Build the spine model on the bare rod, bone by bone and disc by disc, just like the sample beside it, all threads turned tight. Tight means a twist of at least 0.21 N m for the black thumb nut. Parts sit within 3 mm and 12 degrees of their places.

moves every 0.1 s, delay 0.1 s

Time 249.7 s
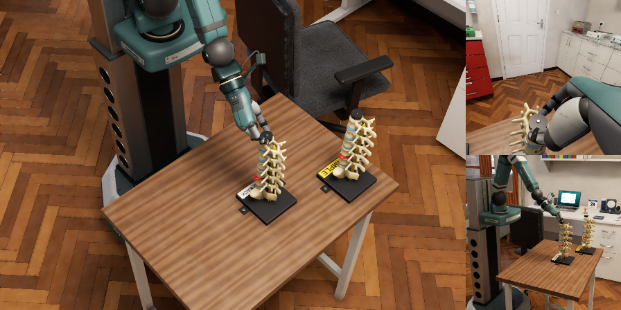C551 R521787497558581493488500401012t514528624i515565625m507545562e461680579

Rt503524491i504478492
Rt501509498i501492498
Rt500499500i500501500
Rt500497500i500503500
Rt500496500i500505500
R499500500t500492499i500509500m500499505
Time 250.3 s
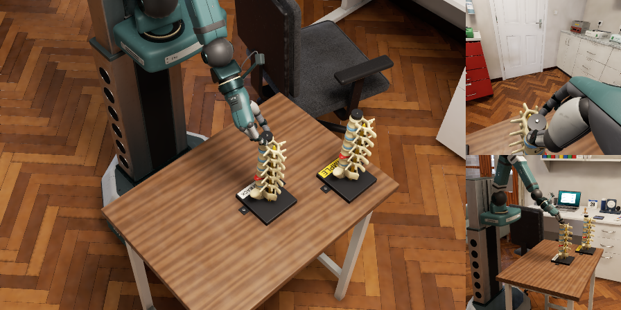C551 R521787496558581493487500401017t515524624i515567625m507545562e461680579

Rt500494500i500506500m500499506
Rt501497500m499500507
R500500500500499501500m499500506
R501500500500496505500m500500505
R502499499500492510500t500501500m500499504
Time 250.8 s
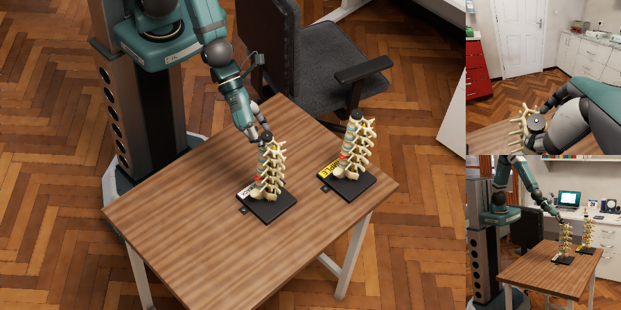C551 R521787497557582493488500401025t515519624i515574625m506544571e461680579

R503498498499484518500m500500502
R504498498498477524500
R506498499496471527500
R506498500494467527500
R505499501491465526500
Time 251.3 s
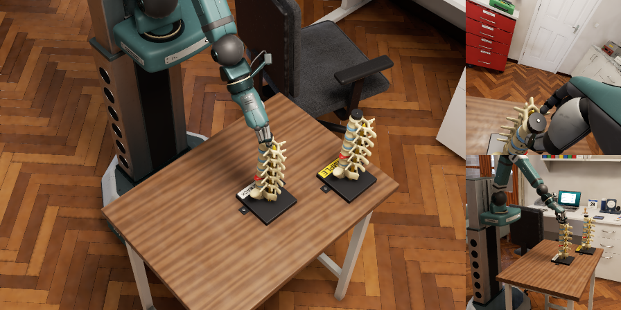C551 R521787496522597504527498404024t515519624i515574625m506544574e462681579

R505499502488463524500
R505500504484463521500
R504501505481464519500
R502501506477465517500
R501502506474467516500
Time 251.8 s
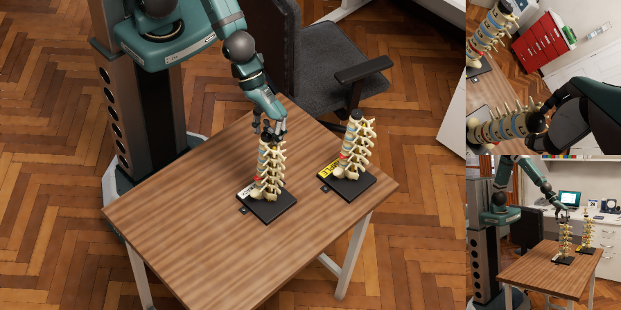C551 R522787497486596477581498442024t515519624i515574625m506544574e464681579

R500503506472471513500
R500503506472476511500
R499502505478483508500
R499502503485489505500
R500501501492495502500
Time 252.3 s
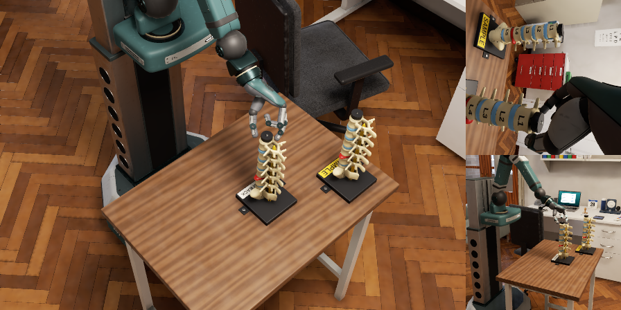C551 R522787498489572431599500483024t515519624i515574625m506544574e463680582

hold
hold
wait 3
R501501500
hold
hold
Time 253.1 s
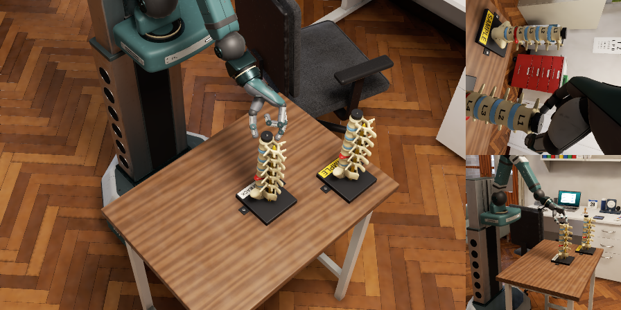C551 R522787498490569428599500486024t515519624i515574625m506544574e464680581

hold
Rt500505500i500496500
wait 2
Rt500504500i500496500
hold
Rt500503500i500497500
Rt500499500i500496500
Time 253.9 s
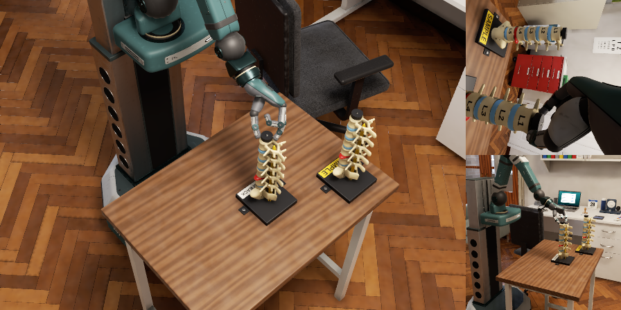C551 R522787498490569428599500486015t515526624i515569625m506544574e464680581

hold
Rt500506499i500496499
Rt501519495i502484495m500500498
Rt503529490i504474490m500500497
Rt503531488i504471488m500500497
R500500500501500500500i505471488m500500497
R500499500506503499500t503531488m500500497
R500500500512507498500m500500497
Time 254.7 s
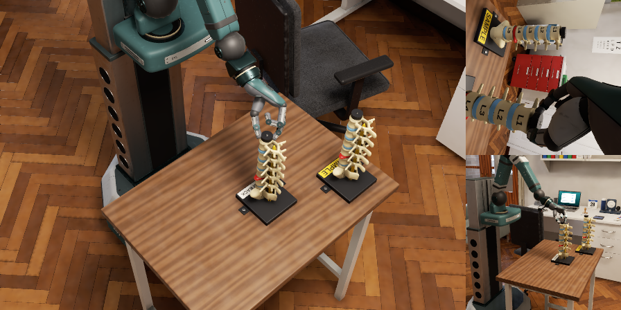C551 R522787498490570429599500485012t515528624i519565625m506544570e464680581

R500496497517511496500t505531488m500500497
R500495496520515495500
R500496496517515495500t507532488m500500497
R500496497513512496500
R499497498507507497500i505473489m500500497
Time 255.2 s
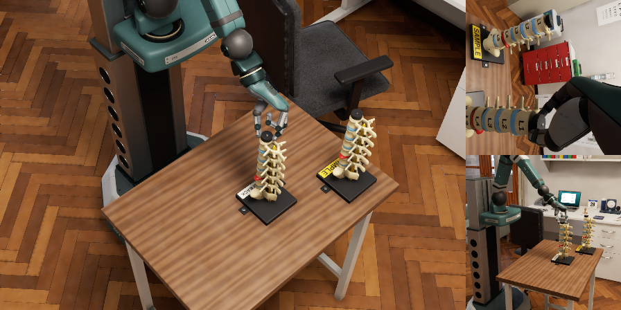C551 R523787498483587454594500466012t513527624i515565624m506544566e464680581

hold
hold
Rt506532487m500501499
R499498499501501499500
R499498498506508496500
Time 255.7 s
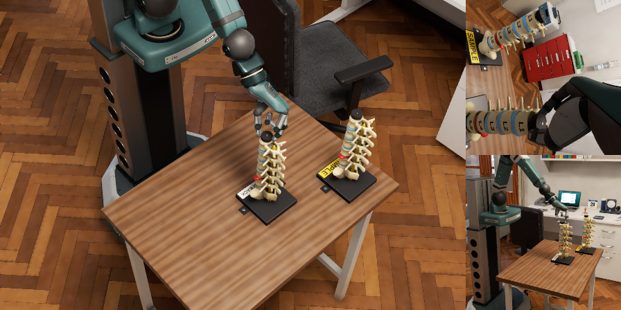C551 R522787497483590460592500460012t514528624i516565625m506544563e464680580

R499498497512516493500
R499497496517524489500
R498497495518529486500
R497498495515528486500
R497498496511523488500
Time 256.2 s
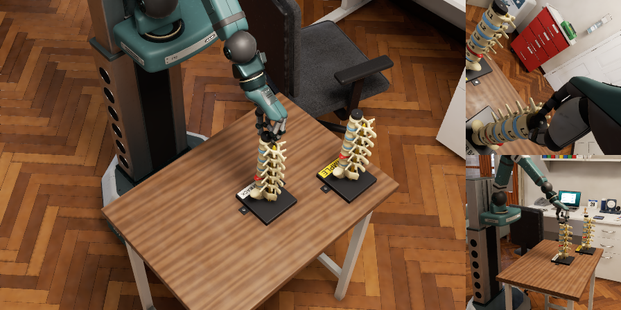C551 R522787497490599490571500429012t514528624i516565625m506545563e464681578

R498498498506513493500
hold
hold
R498499499502508495500
R497499498505515491500
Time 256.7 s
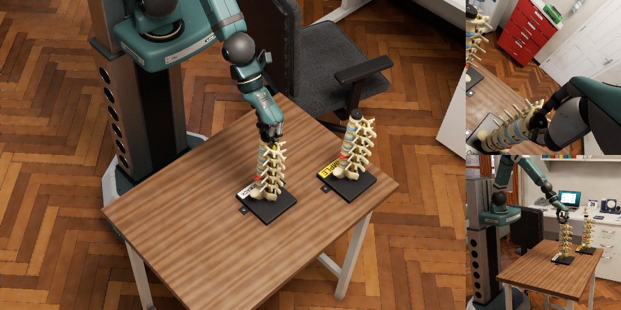C551 R522787497498600499558500418012t514528624i516565625m506545563e464681577

R496499498506518489500t508531487
R496499498505517489500
R497499499503511493500
hold
hold
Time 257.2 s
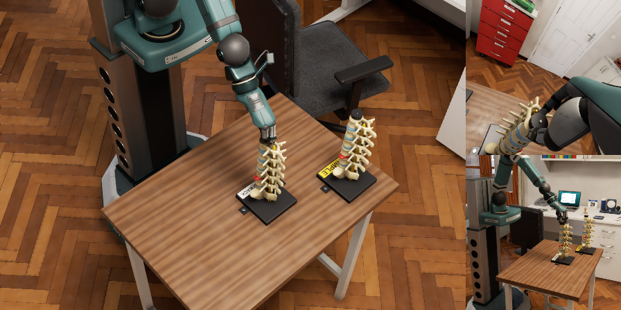C551 R522787497515599505536500407012t515528624i516566625m506545563e463681578

Rt505524492i503478493
Rt502508498i501492498
Rt500499500i500501500
R499499499t500497500i500503500
R499499500501501500500t500496500i500505500
Rt500492500i499508500m500499505
R500500500500500500500t500493500i499505500m500499506
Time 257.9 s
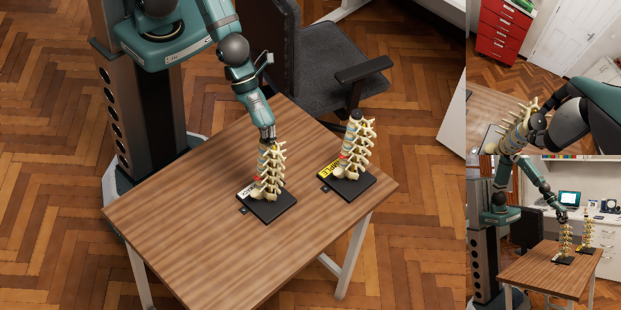C551 R522786496515599506535500406017t515525624i516569625m506545563e463681578

Rt500496500m500500506
Rm500500506
R501500500498495503500t500501500m500500506
R502500501496489507500
R503500501493480512500
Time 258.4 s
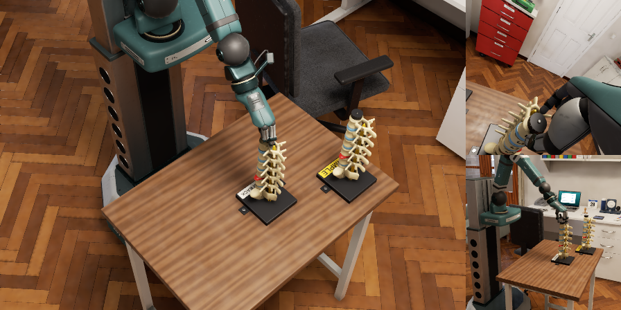C551 R522786496512599504540499408025t515519624i515574625m506544573e463681578

R503500502489472517500
R503500503485467519500
R503501505481465518500
R502501506477466517500
R501502507474468515500
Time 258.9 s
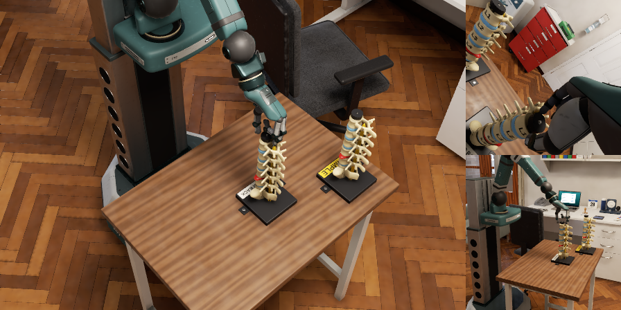C551 R522787497487597481578498438024t515520624i515574625m506544574e464681579

R500503506473471513500
R500503506473476511500
R500502504478483507500
R499502503485490504500
R500501501492495502500
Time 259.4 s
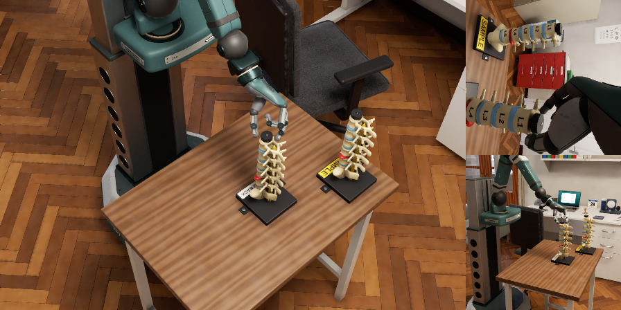C551 R522787498489572431599499483024t515520624i515574625m506544574e464680582

hold
R500500500
hold
Rt500505500i500495500
hold
Ri500495500
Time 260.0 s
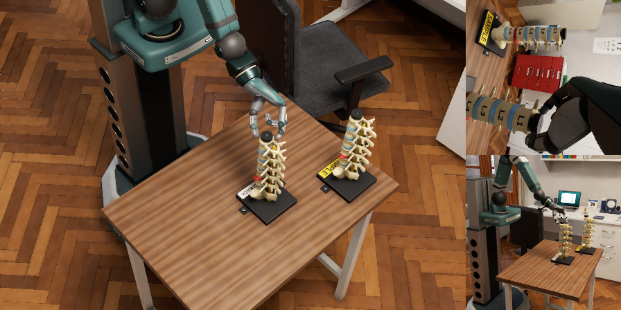C551 R522787498490569428599500486021t515522624i515572625m506544574e464680581

Rt500504500i500495500
Rt500504500i500495500
Rt500504500i500495500
Rt501505499i501494499
Rt502517495i503483494m500500498
Rt503528490i505473489m500500497
Rt503531488i504470487m500500497
R500500501501500500500t503531488i502471487m500500497
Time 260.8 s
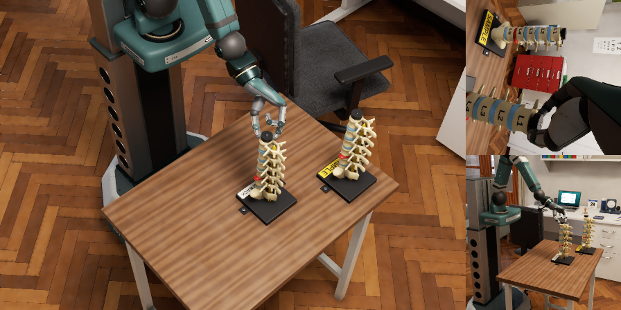C551 R522787498490569428599500486012t515527624i518565625m506544572e464680581

R500501500506503499500i499471487m500500497
R500500499512507498500t504531488m500500497
R500498497517511496500m500500497
R500497496520515495500
R500497495518515495500m500500497
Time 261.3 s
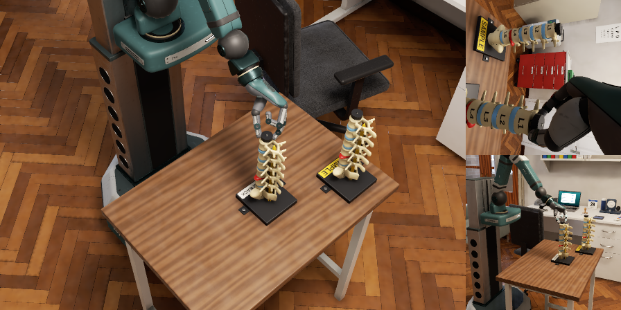C551 R523787498486579440597499477012t513527624i516565625m507544568e463680582

R499498495513512496500
R499499497507507497500i504472488m500500497
hold
R498499498
Rt505524492i500478492m500501499
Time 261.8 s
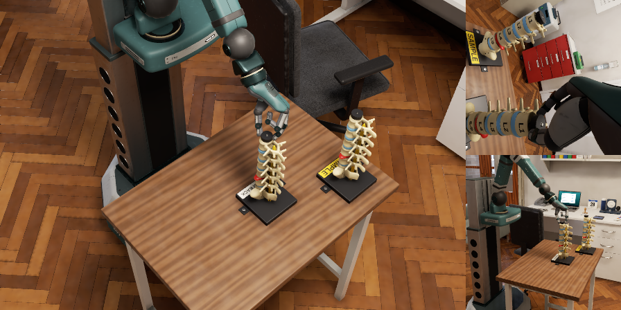C551 R523787498483590460592500460011t514528624i519564625m507544564e464680581

Rt505525491i499477491
R499500499t505523492i499479492m500501499
R499500498504504499500t505526490i502476490
R498499496509511495500t506529488i505473489
R498499495512517493500t505531487i505472488
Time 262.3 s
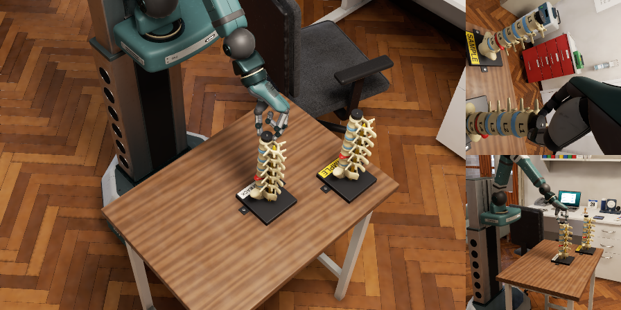C551 R523787498483591462591500459012t515528624i515565625m507545562e464681580

R497498495513519492500t505530488
R498499496510515493500
R498500497505508496500i502471487
hold
hold
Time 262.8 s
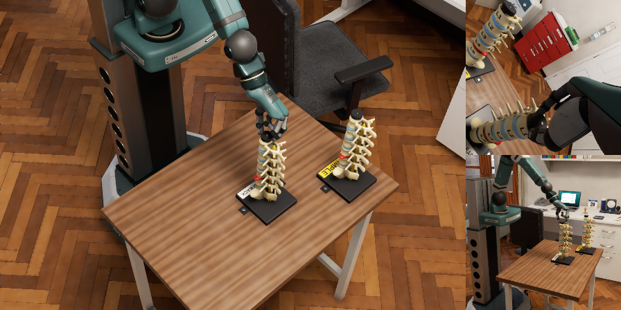C551 R523787497486598483578500438011t515528624i519565625m507545562e464681579

hold
R497499497504509496500t505530488i505472489
R496499496509518491500
R495499495511525486500
R494499496512529484500
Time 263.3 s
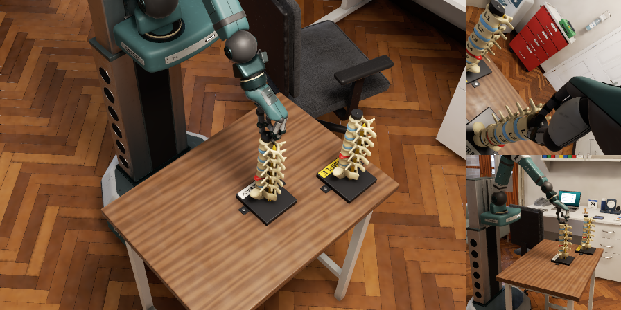C551 R523787497491599491570500429011t517529624i515565625m507545562e464681578

R494499497510528484500
R494500497508523486500
R495500498504513492500
R496500499502505497500t502529488i506471487
R496499499
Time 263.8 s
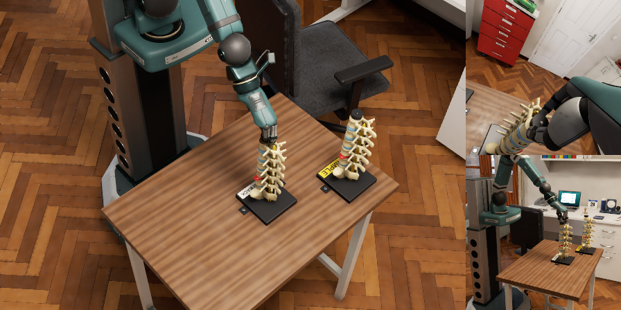C551 R523787497514599506536500407011t518529624i515565625m507545562e463681578

hold
Rt501522492i504478492
Rt500508498i501492498
Rt500499500i500501500
Rt500497500i500503500
Rt500496500i500504500
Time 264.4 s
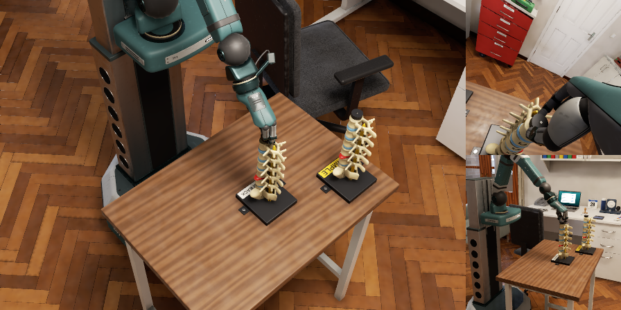C551 R522787497515599506535500406013t518527624i515566625m507545562e463681578

Rt498492500i500508500m500499505
R499500500500500500500t497493500i500508500m500498507
Rt497496500i500504500m500499508
R500500500500499500500i500499500m500500506
R501500500498495503500i500498500m500500505
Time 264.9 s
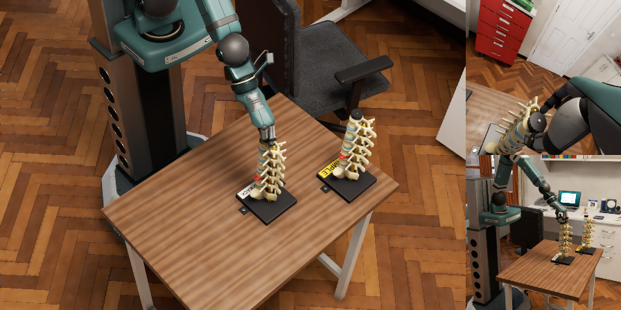C551 R521787497515599506535500406025t516519624i515576625m507543569e463681578

R502500500496489507500i500499500
R503500501493480512500
R503500503489472516500
R503500504485467518500
R503500505481465518500
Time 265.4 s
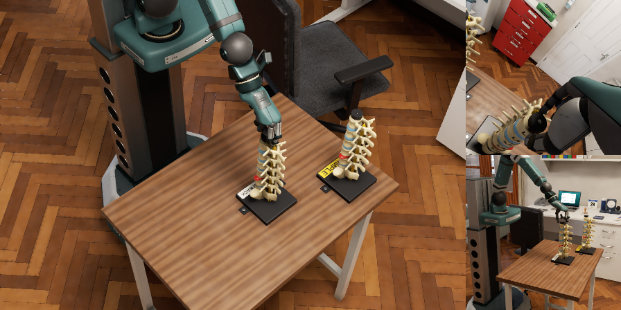C551 R522787497498600497559499419024t515519624i515574625m507543574e464681578

R503501505477465517500
R501502506474467515500
R500503506473471513500
R500503506473476511500
R500503504478483507500
